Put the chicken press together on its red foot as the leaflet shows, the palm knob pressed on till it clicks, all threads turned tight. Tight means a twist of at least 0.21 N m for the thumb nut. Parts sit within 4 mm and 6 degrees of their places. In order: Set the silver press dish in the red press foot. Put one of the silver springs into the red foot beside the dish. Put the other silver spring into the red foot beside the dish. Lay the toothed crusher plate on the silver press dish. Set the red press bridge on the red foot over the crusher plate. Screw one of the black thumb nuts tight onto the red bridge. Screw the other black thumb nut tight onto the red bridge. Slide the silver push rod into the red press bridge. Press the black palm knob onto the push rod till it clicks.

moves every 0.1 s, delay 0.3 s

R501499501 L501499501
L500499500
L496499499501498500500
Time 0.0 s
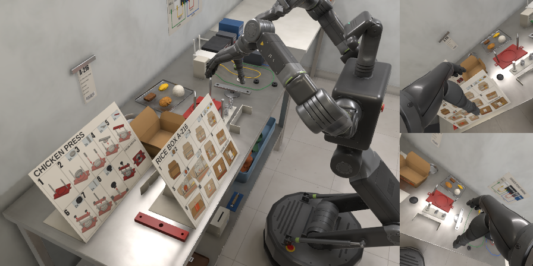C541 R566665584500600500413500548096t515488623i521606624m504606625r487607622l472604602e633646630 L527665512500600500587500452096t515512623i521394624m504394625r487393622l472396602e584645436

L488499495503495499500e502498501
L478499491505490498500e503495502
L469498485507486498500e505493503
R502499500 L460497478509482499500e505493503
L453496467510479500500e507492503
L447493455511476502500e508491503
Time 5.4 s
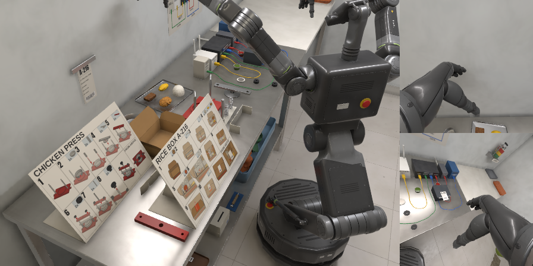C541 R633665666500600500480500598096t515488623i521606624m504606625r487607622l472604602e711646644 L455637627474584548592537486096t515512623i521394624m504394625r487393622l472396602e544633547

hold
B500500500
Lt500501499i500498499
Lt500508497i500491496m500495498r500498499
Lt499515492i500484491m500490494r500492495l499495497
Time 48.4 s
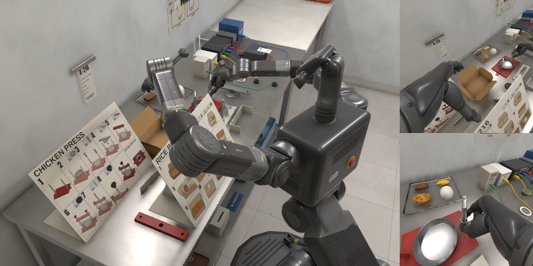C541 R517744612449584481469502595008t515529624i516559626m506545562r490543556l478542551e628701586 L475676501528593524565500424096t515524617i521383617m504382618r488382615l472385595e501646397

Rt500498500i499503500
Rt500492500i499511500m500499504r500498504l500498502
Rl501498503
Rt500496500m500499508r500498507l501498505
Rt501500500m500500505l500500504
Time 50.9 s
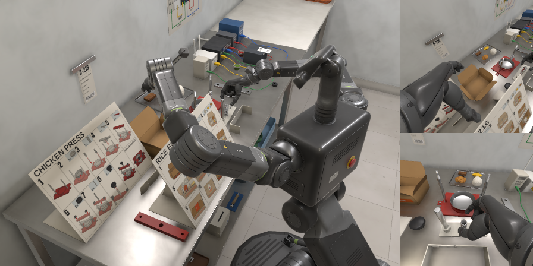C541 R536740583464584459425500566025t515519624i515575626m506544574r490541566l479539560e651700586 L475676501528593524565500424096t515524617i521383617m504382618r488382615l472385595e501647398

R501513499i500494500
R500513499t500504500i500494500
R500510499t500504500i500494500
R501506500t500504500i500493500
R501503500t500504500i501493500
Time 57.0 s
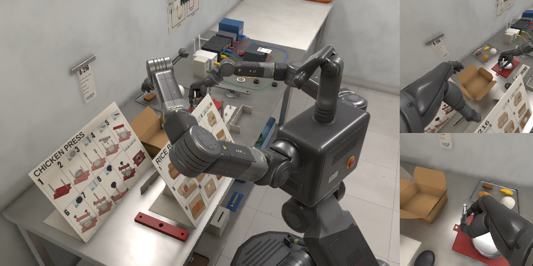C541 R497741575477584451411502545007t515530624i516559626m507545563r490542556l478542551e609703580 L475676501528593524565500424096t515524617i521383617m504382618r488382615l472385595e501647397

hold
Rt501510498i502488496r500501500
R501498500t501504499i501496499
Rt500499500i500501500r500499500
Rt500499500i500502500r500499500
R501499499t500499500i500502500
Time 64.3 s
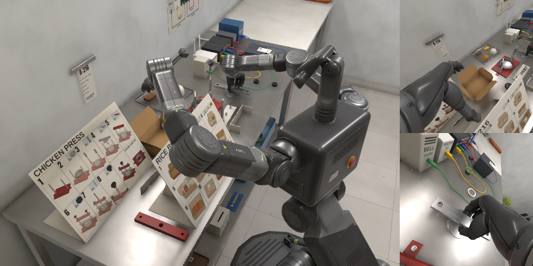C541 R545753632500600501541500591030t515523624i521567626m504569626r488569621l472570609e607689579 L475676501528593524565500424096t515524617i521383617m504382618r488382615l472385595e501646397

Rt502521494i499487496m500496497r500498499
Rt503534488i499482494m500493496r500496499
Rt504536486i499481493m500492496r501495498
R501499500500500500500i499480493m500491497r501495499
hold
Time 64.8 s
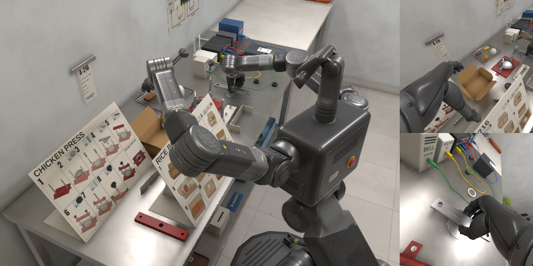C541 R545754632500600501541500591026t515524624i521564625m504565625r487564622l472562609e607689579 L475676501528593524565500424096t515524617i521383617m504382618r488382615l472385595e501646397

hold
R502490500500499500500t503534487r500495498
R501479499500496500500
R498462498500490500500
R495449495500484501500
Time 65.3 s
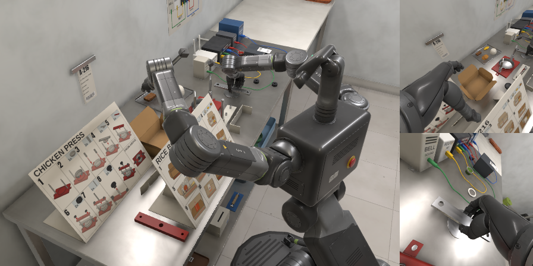C541 R545754632500600500540500591024t516526624i520565626m504565625r488565622l472561609e607689579 L475676501528593524565500424096t515524617i521383617m504382618r488382615l472385595e501646397

R492441492500480501500
R489441489500479500500
R486446486500478500500
R483451484500478500500
R482456483500478500500t501533487i500478492
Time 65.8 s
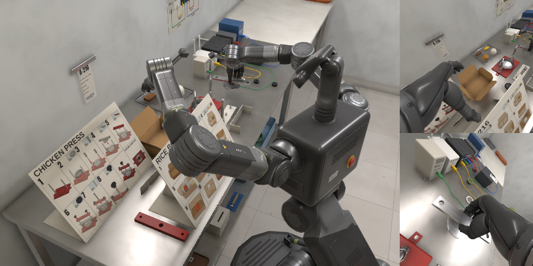C541 R542735630499600500520500598024t516526624i520565626m504565625r487564621l472561609e614678580 L475676501528593524565500424096t515524617i521383617m504382618r488382615l472385595e501646397

R481460481500478500500
R481464479500478500500
R480469478500478500500
R479474477500478501500
R478479476499478501500
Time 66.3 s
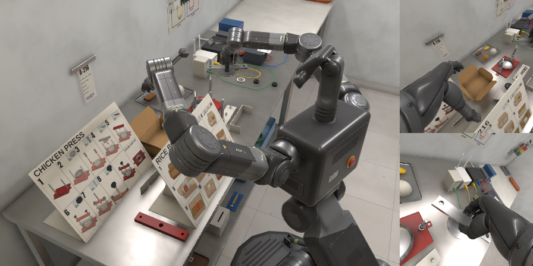C541 R534716623500600500487500599024t516526624i521565626m504565625r487564621l472561609e615671579 L475677501528593524565500424096t515524617i521383617m504382618r488382615l472385595e501646397

R478484475499478501500
R478489474500479500500
R478494474500478500500
R478499473500478500500t500533486
R479504473500478501500
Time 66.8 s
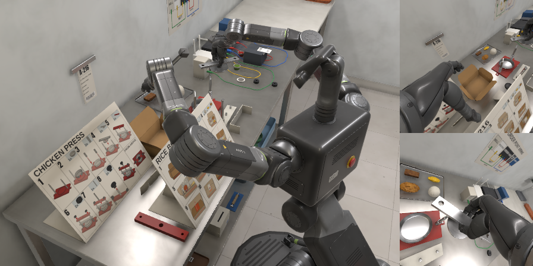C541 R524705612499600500453500588024t516526624i522565626m504565625r487564621l472561609e614667577 L475677501528593524565500424096t515524617i521383617m504382618r488382615l472385595e501646397

R479509473500478501500
R481513475500478501500
R483516477500479500500
R487516482500481500500
R491515487500484500500
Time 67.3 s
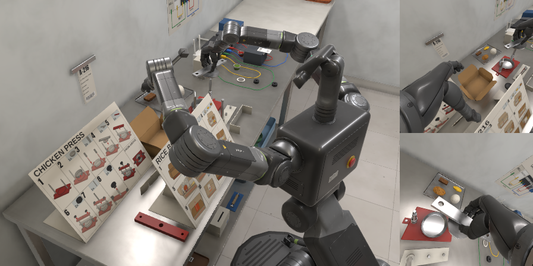C541 R513707600499600500425500566024t515526624i522565626m504565625r487565621l472561609e610670576 L474677501528593524565500424096t515524617i521383617m504382618r488382615l472385595e501646397

R497511494500490501500
R500508497
R502503499500499500500
hold
hold
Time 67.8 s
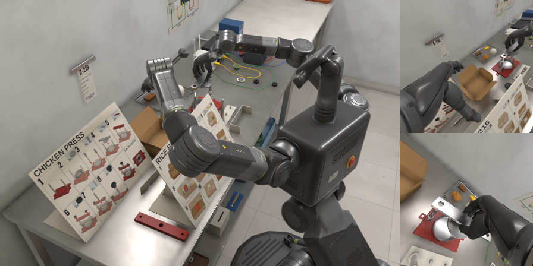C541 R506715592500600500409500542024t515526624i522565626m504565625r487565621l472561609e607676577 L474677501528593524565500424096t515524617i521383617m504382618r488382615l472385595e501646397

hold
hold
R502499501499500502500
R502502501499500503500
R502507501499500503500
R502510500
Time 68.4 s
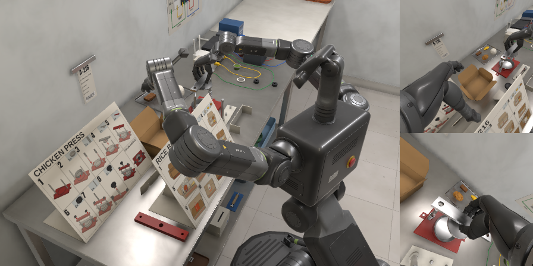C541 R506717592500600500409500541024t515526624i522565626m504565625r487565621l472561609e607677577 L474677501528593524565500424096t515524617i521383617m504382618r488382615l472385595e501646397

R502513499
R501514499
R501513500
R502512500
R502507499
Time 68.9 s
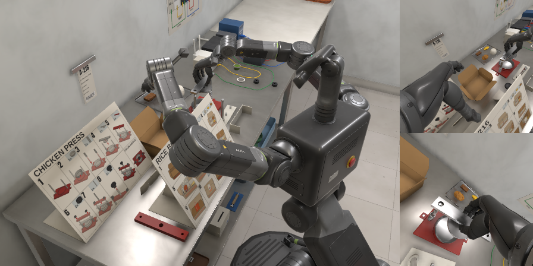C541 R506721592497600499409498541024t515526624i522565626m504565625r487565621l472561609e609680579 L475677501528593524565500424096t515524617i521383617m504382618r488382615l472385595e501646397

hold
hold
hold
hold
R502505500e499499500
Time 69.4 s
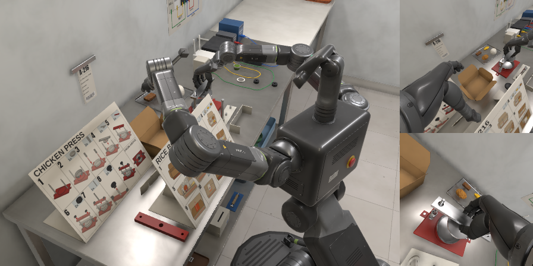C541 R506727592497600498409498541024t515526624i522565626m504565625r487565621l472561609e609683579 L474677501528593524565500424096t515524617i521383617m504382618r488382615l472385595e501646397

R502514500
R502526500
R502530500
R502527500
R502519500
R501508499t500533487
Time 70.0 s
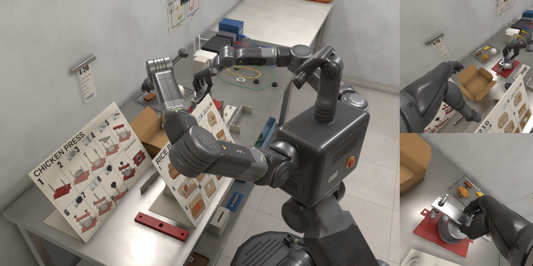C541 R506734592497600499409498541024t515526624i522565626m504565625r487565621l472561609e609684580 L474677501528593524565500424096t515524617i521383617m504382618r488382615l472385595e501647397

hold
hold
hold
hold
R502498500t500517495i499489497m500495498r501497499
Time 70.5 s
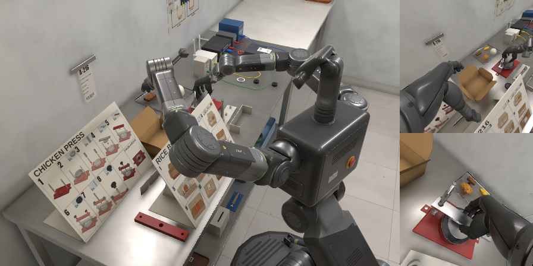C541 R506742592497600499409498541024t515526624i522565626m504565625r487565621l472561609e609689580 L475676501528593524565500424096t515524617i521383617m504382618r488382615l472385595e501647397

Rt500501500i500499500m500499500r500499500
Rt500499500i500501500m500501500r500501500l500501500
Rt500499500i500502500m500502500r500502500l500502500
Rt500499500i500502500m500502500r500503500l500503500
R501499500t500498500i500502500m500503500r500503500l500504500
Rt500493500i500508500m500508500r500508500l500511500
R501500500t500492500i500509500m500509500r500510500l500513501
Rt500494500i500507499l500512500
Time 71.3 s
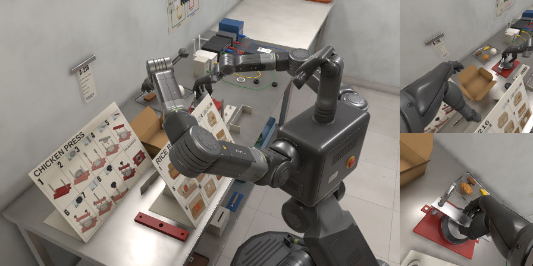C541 R506741592497600499409498541029t515523624i522568626m504567626r487567622l472563609e609688580 L475677501528593524565500424096t515524617i521383617m504382618r488382615l472385595e501647397

Rt500498500l501507500
hold
hold
Ri499500500 L501498499
L499498496500500501500
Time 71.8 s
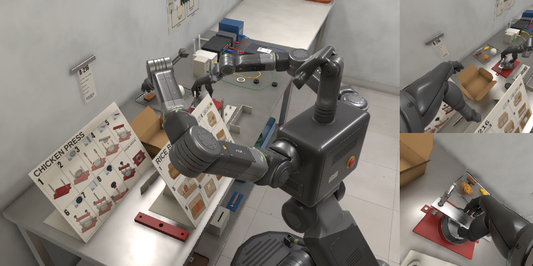C541 R506742592497600499409498541046t515516624i522577625m504577626r487578622l472579609e609689580 L474677501528593524565500424096t515524617i521383617m504382618r488382615l472385595e501647397

L497497492500500502500
L494496488499500504500e505500493
L491495483499499505500e507498491
L488494479498499506500e509498489
L487493474498499506500e509501486
L485494470498500507500e510503484
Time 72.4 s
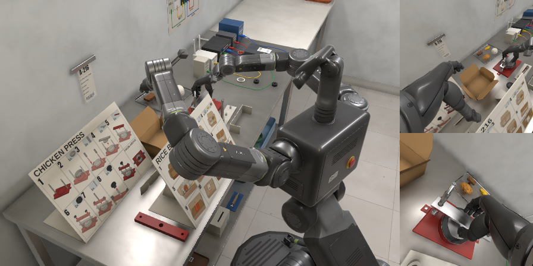C541 R506742592497600499409498541046t515516624i521577625m504577626r487578622l473580609e609689580 L473676499526594524565501424096t515524617i521383617m504382618r488382615l472385595e502647396

L483494465498500508500e511505481
L482494461497500508500e512506480
L482495457497499508500e513507479
L482496454496500508500e513509478
L483498451496500508500e514512476
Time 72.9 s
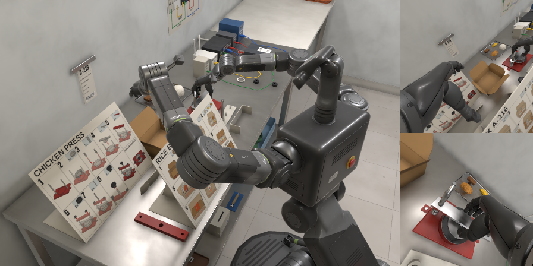C541 R506742592497600499409498541046t515516624i521577625m504577626r487578622l473580609e609689580 L465674486516596521566506425096t515524617i521383617m504382618r488382615l472385595e506648389

L484501449496501508500e513514477
L485505447496501507500e514517476
L486508447496502507500e513519477
L488511447496503506500e512522478
L490514449495504505500
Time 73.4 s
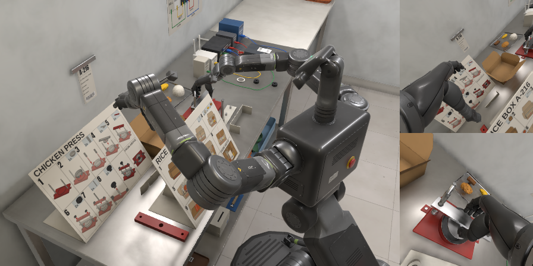C541 R506742592497600499409498541046t515516624i521577625m504577626r487578622l473580609e609689580 L456673464504599517565510425096t515524617i521383617m504382618r488382615l472385595e513653378

L492518451495505504500
L493521455496506504500
L494524459496507504500e506530484
L496527463496508503500e503532486
L497529469496509503500e501532489
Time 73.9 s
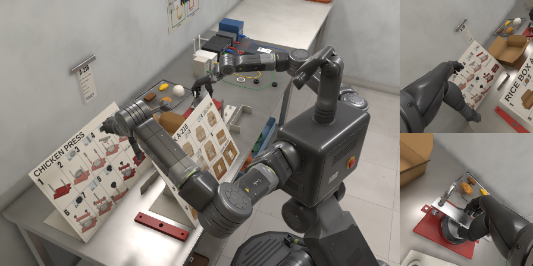C541 R506741592497600499409498541046t515516624i521577625m504577626r487578622l473580609e609689580 L449680439495599511560511421096t515524617i521383617m504382618r488382615l472385595e518664367

L498530473497510502500e502530491
L498531479497511502500e499530494
L499530484497511502500e498529496
L499529488497512503500e496529498
L500528491498513503500e495527500
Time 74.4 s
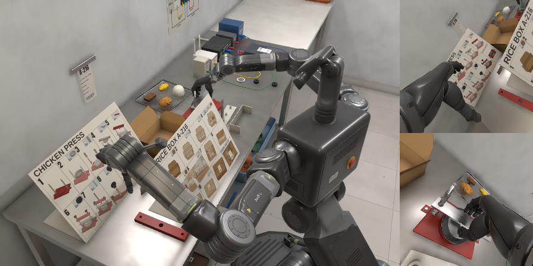C541 R506742592497600499409498541046t515516624i521577625m504577626r487578622l473580609e609689580 L446693422491599507548510413096t515524617i521383617m504382618r488382615l472385595e521679361

L499525495498513503500e493525502
L500524498498513502500e493523503
L500521501498512503500e492521504
L500520503499512503500e493518504
L500517503499511503500e493514504
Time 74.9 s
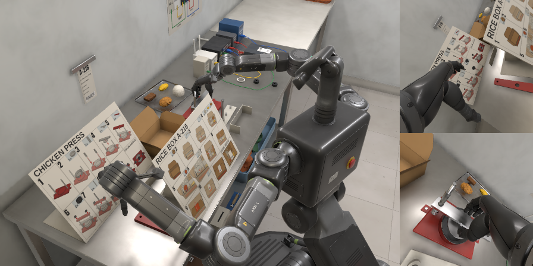C541 R506742592497600499409498541046t515516624i521577625m504577626r487578622l473580609e609689580 L445707416488599506529509405096t515524617i521383617m504382618r488382615l472385595e519692360

L500514504499510502500e494513504
L500511504499509503500e493512504
L500510505499508502500e494510504
L500508504499507502500e495506503
Re499502500 L501506504499505502500e496505503
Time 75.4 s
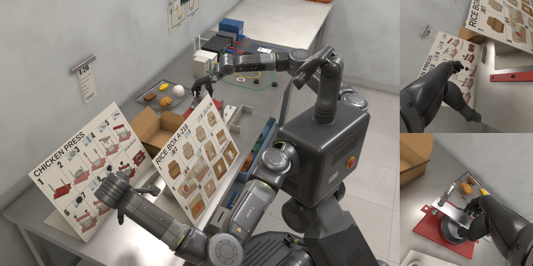C541 R506741592497600499409498541046t515516624i521577625m504577626r487578622l473580609e609689580 L444717417485599506510508401096t515524617i521383617m504382618r488382615l472385595e516700361

L501503503500504501500e498504502
L501501502500502501500e498504502
Le499502501
hold
hold
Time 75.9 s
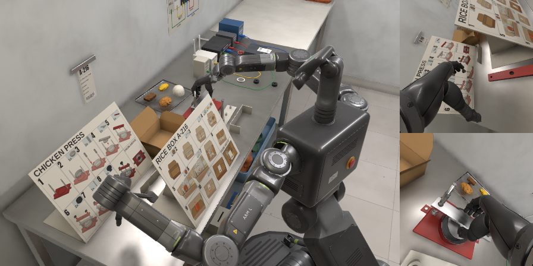C541 R506741592497600499409498541046t515516624i521577625m504577626r487578622l473580609e609689580 L444721419482598507499507400096t515524617i521383617m504382618r488382615l472385595e514704363

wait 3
L502498500
L503498500
hold
L502499500
hold
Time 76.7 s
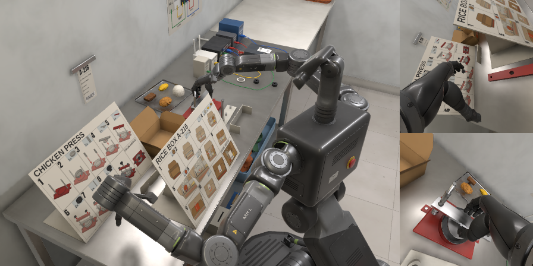C541 R506742592497600499409498541046t515516624i521577625m504577626r487578622l473580609e609689580 L444721419482598507499507400096t515524617i521383617m504382618r488382615l472385595e514704363

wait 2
Lt500498501i500502502m500501501
Lt500494504i500506505m500505504r500503502l500501501
Lt501491505i500509506m500508505r500507504l500504504
Lt502490505i500509505m500510505r500508505l500506505
Lt500494503r500508505l500506505
Lm500504502l500505504
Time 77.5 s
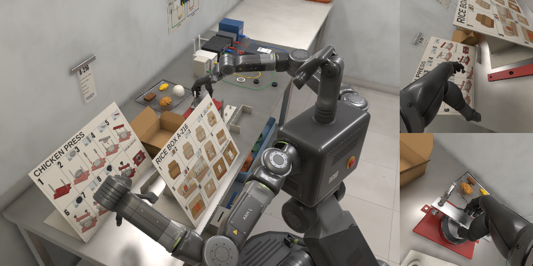C541 R506741592497600499409498541046t515516624i521577625m504577626r487578622l473580609e609689580 L444721418482598507499507400096t515522618i521385619m504384620r488383615l472385595e514704363

Lm500501501l500504503
Lt499500500
hold
hold
R502490500 L507505501499503499500t500495501i500509501m500505500r500505500l500504502
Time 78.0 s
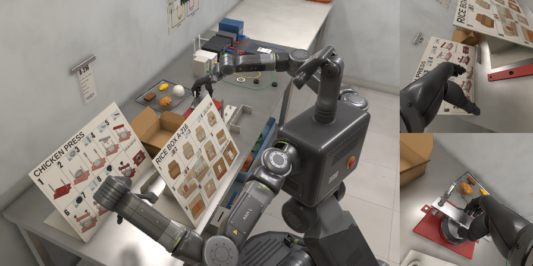C541 R506741592497600499409498541046t515516624i521577625m504577626r487578622l473580609e609689580 L444721419482598507499507400096t515513623i521394624m504394625r488393622l472395602e514704363

R503481500 L514513502498506498500t500490501i500514501m500510500r500510500l501508504
R507472498499501501500 L525525503497511496500t500488501i500515501m500512500r500512500l501508504
R514470495498502501500 L532533503497515495500t500486500i500512500m500512500r500511500
R526465493497505502500 L537540506496518493500t500487500i500511500m500512500r500512500l500505502
R536461492495507503500 L537542508496518493500t500489500i500505500m500512500r499512500l500509503
R543460493494508504500 L536542511496518493500i500504500m500505500r499505500l500511503
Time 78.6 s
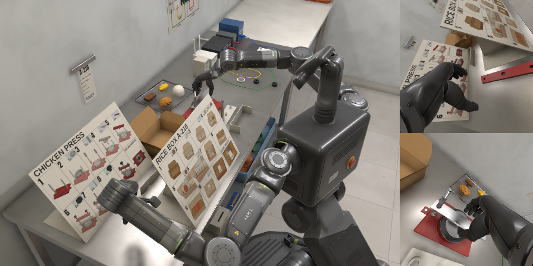C541 R508733591496600498409497542046t515516624i521577625m504577626r487578622l473580609e612685581 L452730419487599505487504401076t515499624i521411625m504406625r488406622l473403606e517705361

R545460495493508504500e546481506 L534539511496516494500t500499500i500501500m500499500r500504500e502502499
R546461498493508504500 L528531510497513495500t500494500i500504500m500499500l500504500e501504500
R547462500493508503500 L521523507498508497500t500499500i500501500m500503500e501504500
R548463502493508503500 L512511504499504498500t500494500i500503500m500503500e500500500
R549463505494508503500 Lt500502500i500499500m500503500
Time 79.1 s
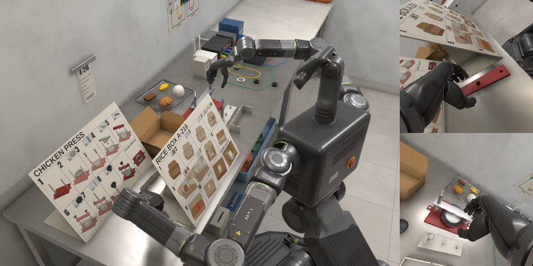C541 R525717588490599491415496552046t515516624i521577625m504577626r487578622l473580609e627678584 L467748423498600501462500407058t515489624i521418625m504415625r487416622l472415610e519705360

R549463508494508504500
R549465509494508503500
R549467511494507503500 L500499500
R549468512494507503500
R549468512494506503500
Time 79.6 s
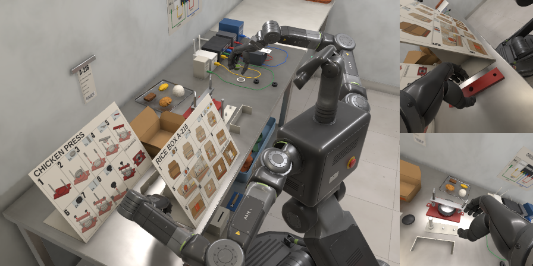C541 R547700590482597483423496564046t515516624i521577625m504577626r487578622l473580609e649674584 L471752425500600500457500409054t515488624i521419625m504418625r488418622l472416609e519706360

R550468512495506503500 L501499501
R549469511496505502500
R547471509496505502500
R538477506497504501500
R528483504498503501500
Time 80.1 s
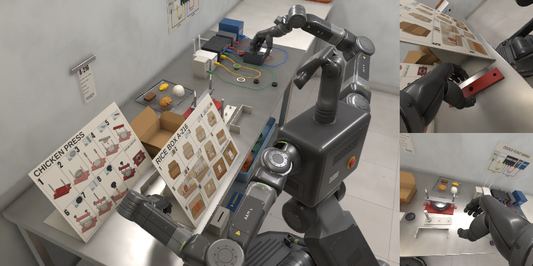C541 R570684594474594478431498572046t515516624i521577625m504577626r487578622l473580609e668675580 L471752424500600500458500409055t515488624i521419625m504418625r488418622l472416609e519706360

R514491502
R505496502499500500500
hold
hold
hold
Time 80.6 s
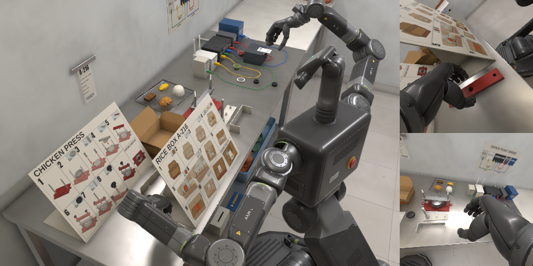C541 R584676596471593476434499575046t515516624i521577625m504577626r487578622l473580609e677676576 L471752424500600500458500409055t515488624i521419625m504418625r488418622l472416609e519706360

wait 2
R499501501e500497499 L499500501
Re501498499
R499501502
L499499501
hold
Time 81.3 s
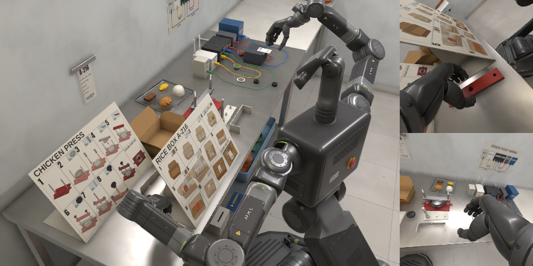C541 R583676596472593475434500575046t515516624i521577625m504577626r487578622l473580609e677675576 L471752424500600500458500409055t515488624i521419625m504418625r488418622l472416609e519706360

hold
L501507501t500495500i500505500m500505500r500505500l500506500
L501513502
L501516501t500495500i500505500m500505500r500505500l500506500
L501512501t500496500i500505500m500505500r500505500l500506500
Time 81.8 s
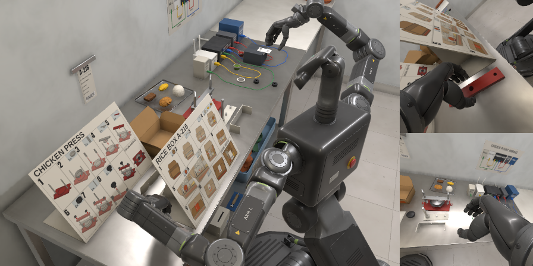C541 R583676597472593475434500575046t515516624i521577625m504577626r487578622l473580609e677676576 L471752425500600500458500409055t515488624i521419625m504418625r488418622l472416609e519706360

L500508501t500496500i500505500m500505500r500505500l500506500
Lt500496500i500505500m500505500r500505500l500506500
L500501501t500496500i500505500m500505500r500505500l500505500
Lt500496500i500505500m500505500r500505500l500505500
Lt500496500i500505500m500505500r500505500l500505500
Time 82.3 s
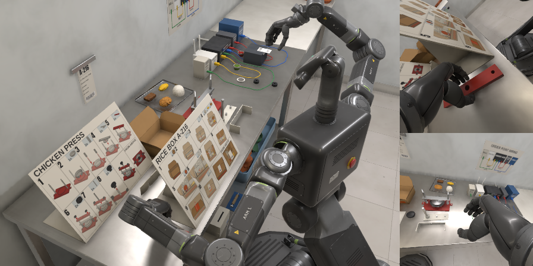C541 R583676597472593475434500575046t515516624i521577625m504577626r487578622l473580609e677676576 L471758425500600500458500409040t515482624i521427625m504426625r488426622l472426609e519706360

L500500500t500496500i501500500m499500500r500505500l500505500
Lt500490498i500505499m500502499r500505500l500502500
Lt501479495i500510497m500505498r500503499
Lt502471490i499515495m501508497r500505498
Lt503473491r500506498
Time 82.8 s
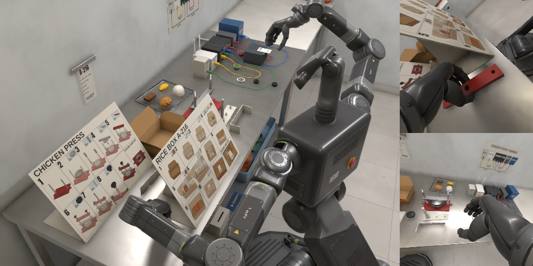C541 R583676597472593475434500575046t515516624i521577625m504577626r487578622l473580609e677676576 L471759425500600500457500409032t515478625i521431626m504431626r488432622l472435609e519706360

Lt503472491i500516496m500509498r500505499l500502500
hold
hold
L499490499t502472491i499516495
L497479495
L491464485500498501500
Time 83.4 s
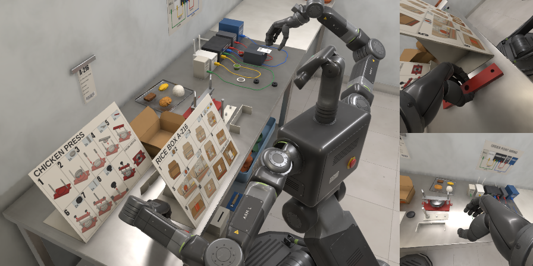C541 R583676597472593475434500575046t515516624i521577625m504577626r487578622l473580609e677676576 L471759425500600500457500410028t516476624i521433626m504432626r487433622l472436609e519706360

L487454476500496501500e502501499
L486446475500493500500e501500499
L489441483500491500500e497498501
L493437493500488500500e492495503
L496434501500487500500e490494504
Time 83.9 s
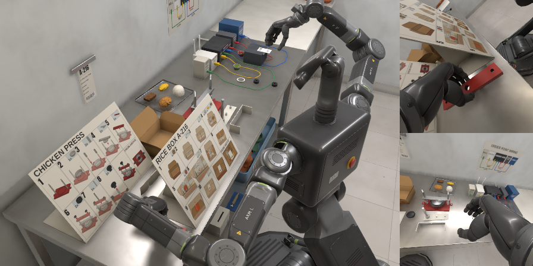C541 R583676597472593475434500575046t515516624i521577625m504577626r487578622l473580609e677676576 L468748420500600500460500409028t516476624i521433626m504433626r487433622l472436609e520705360

L499433504499486499500t500472491m501508497r501505499e485493506
L499434506499486500500e482492509
L499435508499486500500
L499436512500486500500
L499438519500487500500
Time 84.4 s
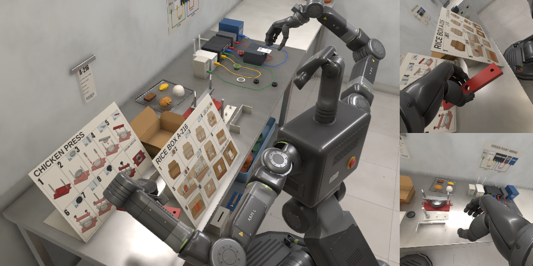C541 R583676596472593475434500575046t515516624i521577625m504577626r487578622l473580609e677676576 L465719415500600501477500403028t516476624i521433626m504433626r487434622l472436609e517703361

L499442529500488500500
L498449540500491500500
L498457549500493500500
L498465555500495500500
L498470559500496500500
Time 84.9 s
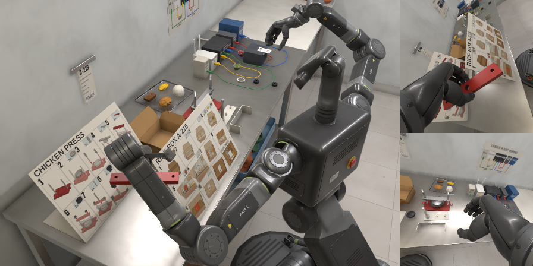C541 R583676596472593475434500575046t515516624i521577625m504577626r487578622l473580609e677675576 L464690422499600500499500400028t516476624i521433626m504433626r488434622l472436609e504697370

L498474561t499472490
R501499500 L499476562500498500500
L500477562500497500500
L502478562500496500500e484478544
L506481562500494501500e488478542
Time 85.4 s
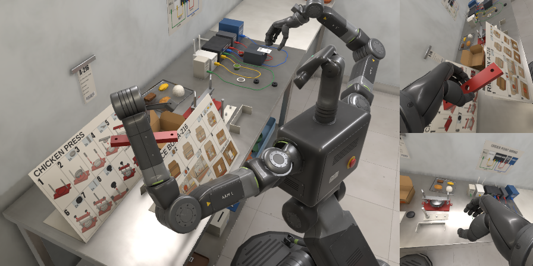C541 R583676597472593475434500575046t515516624i521577625m504577626r487578622l473580609e677675576 L463673450500600500508500400028t516476624i521433626m504433626r488434622l472436609e486686393

L510485562500493501500e491480541
L515489561500490501500e493483540
L519492561500488500500e496484537
L525495559501486500500
L528499557501484500500
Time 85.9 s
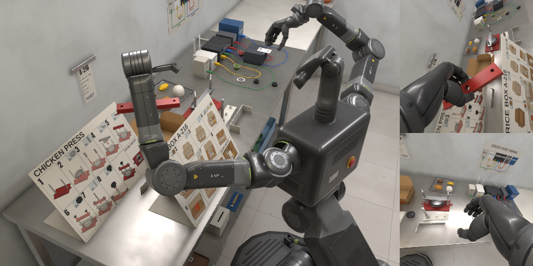C541 R583676597472593475434500575046t515516624i521577625m504577626r487578622l473580609e677676576 L464665476500600500515500401028t516476624i521433625m504433626r488434622l472436609e481678409

L532503556501482501500
L534506554500480501500
L537508552500479500500
L538508551500479500500e510481542
L538508551501479500500
